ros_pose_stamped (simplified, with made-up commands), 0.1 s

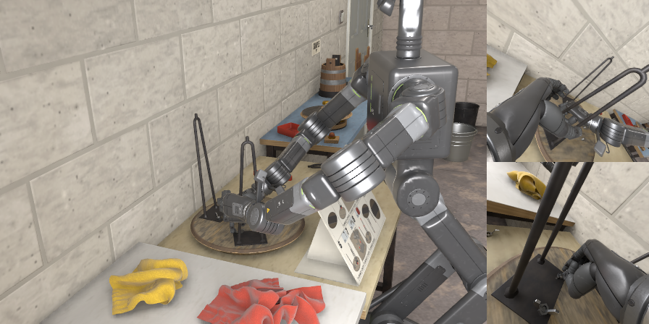R 496 -12 43, 26 18 -95, 91 29 30, 0, tips 22 44 80, 17 51 125, 6 44 75, -10 40 66, -22 39 60. L 453 106 218, -19 -95 -23, -98 19 4, 80, tips 15 1 124, 21 -94 125, 4 -94 126, -13 -95 122, -27 -95 107. Base. Camera 381 1360 818, 5 -93 -37, -100 -4 -4
right_pose: {position: {x: 0.4962, y: -0.0120, z: 0.0428}, orientation: {x: 0.576, y: 0.802, z: 0.151, w: 0.054}}
right_gripper: {position: 0.0000}
right_thumb: {thumb_x: 0.0215, thumb_y: 0.0441, thumb_z: 0.0805}
right_index: {index_x: 0.0167, index_y: 0.0506, index_z: 0.1253}
right_middle: {middle_x: 0.0059, middle_y: 0.0435, middle_z: 0.0745}
right_ring: {ring_x: -0.0102, ring_y: 0.0404, ring_z: 0.0659}
right_little: {little_x: -0.0225, little_y: 0.0388, little_z: 0.0601}
left_pose: {position: {x: 0.4526, y: 0.1057, z: 0.2179}, orientation: {x: 0.510, y: -0.597, z: 0.381, w: 0.489}}
left_gripper: {position: 0.0799}
left_thumb: {thumb_x: 0.0148, thumb_y: 0.0006, thumb_z: 0.1240}
left_index: {index_x: 0.0210, index_y: -0.0943, index_z: 0.1253}
left_middle: {middle_x: 0.0038, middle_y: -0.0943, middle_z: 0.1256}
left_ring: {ring_x: -0.0126, ring_y: -0.0945, ring_z: 0.1216}
left_little: {little_x: -0.0274, little_y: -0.0955, little_z: 0.1067}
base: {forward: 0.0000, left: 0.0000, turn_left: 0.000}

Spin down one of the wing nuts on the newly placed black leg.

right_pose: {position: {x: 0.4952, y: -0.0189, z: 0.0426}, orientation: {x: 0.576, y: 0.801, z: 0.151, w: 0.055}}
right_thumb: {thumb_x: 0.0215, thumb_y: 0.0442, thumb_z: 0.0806}
right_index: {index_x: 0.0167, index_y: 0.0466, index_z: 0.1243}
right_middle: {middle_x: 0.0059, middle_y: 0.0437, middle_z: 0.0738}
right_ring: {ring_x: -0.0102, ring_y: 0.0404, ring_z: 0.0658}
right_little: {little_x: -0.0224, little_y: 0.0388, little_z: 0.0600}
left_pose: {position: {x: 0.4525, y: 0.1057, z: 0.2180}, orientation: {x: 0.510, y: -0.597, z: 0.381, w: 0.488}}
left_gripper: {position: 0.0798}
left_thumb: {thumb_x: 0.0148, thumb_y: 0.0011, thumb_z: 0.1241}
left_index: {index_x: 0.0212, index_y: -0.0938, index_z: 0.1250}
left_middle: {middle_x: 0.0039, middle_y: -0.0939, middle_z: 0.1255}
left_ring: {ring_x: -0.0126, ring_y: -0.0943, ring_z: 0.1218}
left_little: {little_x: -0.0275, little_y: -0.0954, little_z: 0.1068}
base: {forward: -0.0001, left: 0.0000, turn_left: 0.000}
